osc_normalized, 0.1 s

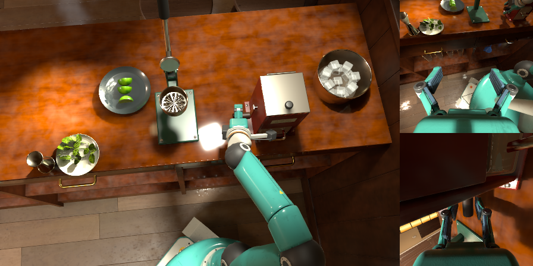R 334 -537 1053, 38 -62 -68, -49 49 -72, 37. L 322 54 1171, 36 -72 -58, -87 -49 7, 96. Camera 206 -161 2132, 16 -23 -96, -78 -63 2

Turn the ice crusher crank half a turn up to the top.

[0.000, 0.000, 0.000, 0.000, 0.000, 0.000, 0.62, 0.000, 0.000, 0.000, 0.000, 0.000, 0.000, -1.00]
